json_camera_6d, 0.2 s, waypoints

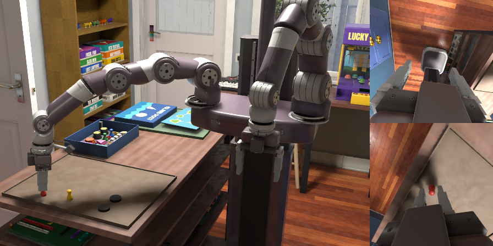R -480 208 1421, -11 95 31, -37 -33 87, 30. L 202 137 1169, -1 94 34, -92 -15 36, 94. Base. Camera 738, 2 -94 -34
{"right": {"position": [-0.480, 0.208, 1.421], "rotation": [-0.922, 0.020, -0.386, -0.371, -0.325, 0.870], "gripper": 0.030}, "left": {"position": [0.202, 0.137, 1.169], "rotation": [-0.391, 0.310, -0.867, -0.920, -0.146, 0.363], "gripper": 0.094}, "base": [0.000, 0.000, 0.000]}

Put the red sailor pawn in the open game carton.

{"right": {"position": [-0.480, 0.217, 1.424], "rotation": [-0.922, 0.018, -0.386, -0.371, -0.325, 0.870], "gripper": 0.030}, "left": {"position": [0.202, 0.137, 1.169], "rotation": [-0.391, 0.309, -0.867, -0.920, -0.147, 0.363], "gripper": 0.094}, "base": [0.000, 0.000, 0.000]}
